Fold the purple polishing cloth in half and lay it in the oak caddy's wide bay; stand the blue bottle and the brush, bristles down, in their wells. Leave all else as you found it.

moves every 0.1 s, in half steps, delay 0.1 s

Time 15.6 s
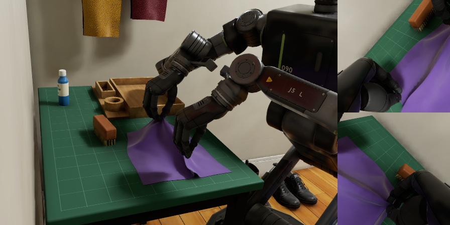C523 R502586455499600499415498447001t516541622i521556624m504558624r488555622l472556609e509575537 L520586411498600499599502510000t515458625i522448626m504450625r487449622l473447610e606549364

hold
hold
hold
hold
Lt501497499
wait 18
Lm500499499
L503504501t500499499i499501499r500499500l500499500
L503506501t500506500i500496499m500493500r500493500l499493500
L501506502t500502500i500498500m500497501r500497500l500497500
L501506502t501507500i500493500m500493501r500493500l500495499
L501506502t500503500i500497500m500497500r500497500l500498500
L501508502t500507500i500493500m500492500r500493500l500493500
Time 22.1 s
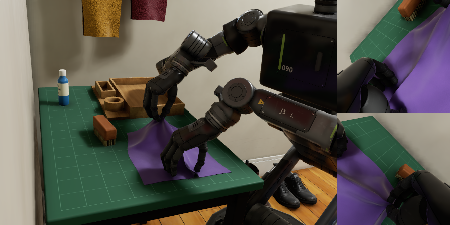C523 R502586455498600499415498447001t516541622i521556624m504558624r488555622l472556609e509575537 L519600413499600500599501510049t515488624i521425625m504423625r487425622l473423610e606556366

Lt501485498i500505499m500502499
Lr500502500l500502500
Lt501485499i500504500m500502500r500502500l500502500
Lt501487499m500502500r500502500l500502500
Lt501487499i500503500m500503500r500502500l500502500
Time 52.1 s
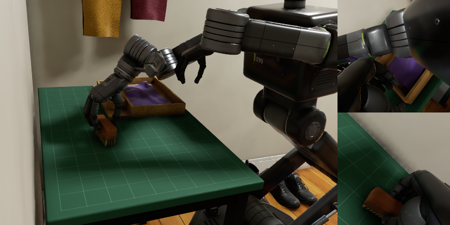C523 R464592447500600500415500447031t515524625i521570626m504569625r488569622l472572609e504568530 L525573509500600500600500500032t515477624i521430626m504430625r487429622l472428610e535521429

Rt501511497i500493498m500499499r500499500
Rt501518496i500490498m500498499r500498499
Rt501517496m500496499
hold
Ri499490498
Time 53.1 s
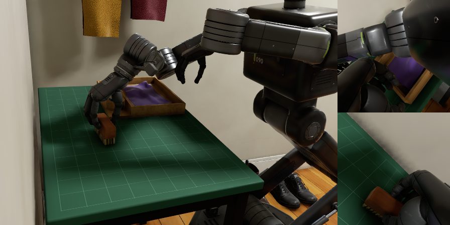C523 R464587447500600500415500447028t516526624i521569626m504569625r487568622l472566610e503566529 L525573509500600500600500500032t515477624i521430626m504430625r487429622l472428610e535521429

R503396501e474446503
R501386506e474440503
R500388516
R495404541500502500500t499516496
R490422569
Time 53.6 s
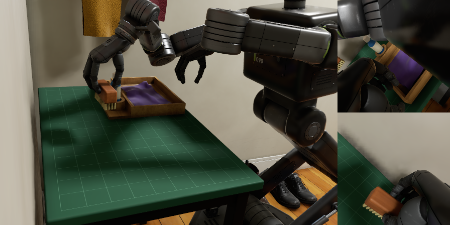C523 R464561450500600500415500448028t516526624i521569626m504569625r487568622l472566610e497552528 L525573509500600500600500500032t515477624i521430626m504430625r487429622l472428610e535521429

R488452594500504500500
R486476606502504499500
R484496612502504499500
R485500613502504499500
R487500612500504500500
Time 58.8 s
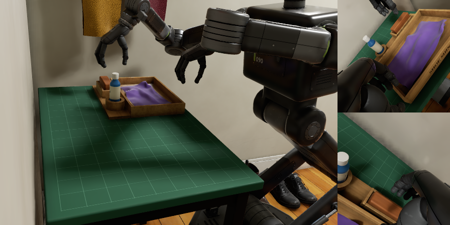C523 R459566531510600501409509459063t515508624i521585625m504586625r487586622l472589609e514556593 L525573509500600500600500500032t515477624i521430626m504430625r487429622l472428610e536521429

R526474490
R511490494l500501500
hold
hold
hold
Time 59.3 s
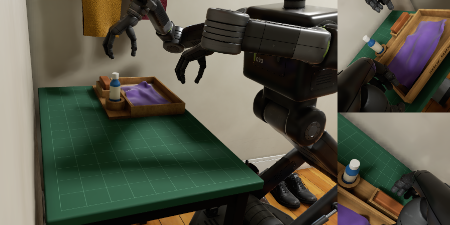C523 R464561530510599501409509459064t515507624i521586625m504586625r487587622l472589609e513555593 L525573509500600500600500500032t515477624i521430626m504430625r487429622l472428610e536521429

hold
hold
hold
hold
hold
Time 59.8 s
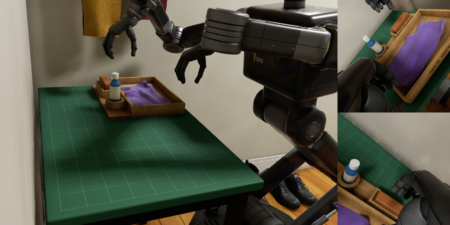C523 R464561530510599501409509459064t515507624i521586625m504586625r487587622l472588609e513555593 L525573509500600500600500500032t515477624i521430626m504430625r487429622l472428610e536521429

hold
hold
hold
hold
hold
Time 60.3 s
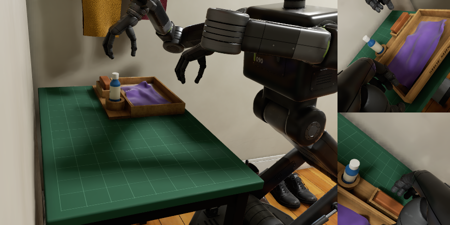C523 R464561530510599501409509459064t515507624i521586625m504586625r487587622l472588609e513555593 L525573509500600500600500500032t515477624i521430626m504430625r487429622l472428610e536521429

done
